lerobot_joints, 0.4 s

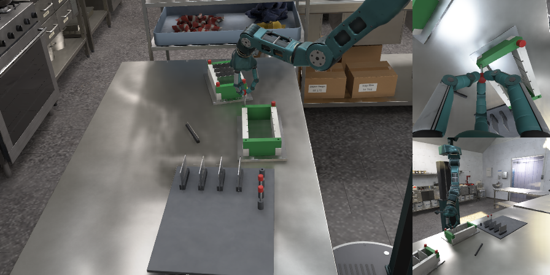R joints 35 34 64 -18 -64 -150, 510 -332 142, -1 2 -100, -48 88 2, 9, tips 0 -11 151, 12 7 151, -12 7 151. Torso joints 830. Base. Camera 490 1200 953, 9 -83 -55, -100 -7 -6
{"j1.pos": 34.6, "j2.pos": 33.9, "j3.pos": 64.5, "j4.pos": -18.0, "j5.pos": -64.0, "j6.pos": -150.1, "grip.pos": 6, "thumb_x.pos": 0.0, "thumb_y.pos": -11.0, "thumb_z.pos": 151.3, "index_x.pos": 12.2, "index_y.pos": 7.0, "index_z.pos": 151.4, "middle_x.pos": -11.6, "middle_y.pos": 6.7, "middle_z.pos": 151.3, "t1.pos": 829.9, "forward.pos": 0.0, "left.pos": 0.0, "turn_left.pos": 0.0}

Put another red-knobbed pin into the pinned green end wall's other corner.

{"j1.pos": 34.6, "j2.pos": 34.0, "j3.pos": 62.0, "j4.pos": -18.4, "j5.pos": -61.8, "j6.pos": -149.2, "grip.pos": 0, "thumb_x.pos": 0.0, "thumb_y.pos": 5.5, "thumb_z.pos": 141.5, "index_x.pos": -10.8, "index_y.pos": -5.0, "index_z.pos": 136.4, "middle_x.pos": 10.4, "middle_y.pos": -4.3, "middle_z.pos": 136.3, "t1.pos": 829.9, "forward.pos": 0.0, "left.pos": 0.0, "turn_left.pos": 0.0}
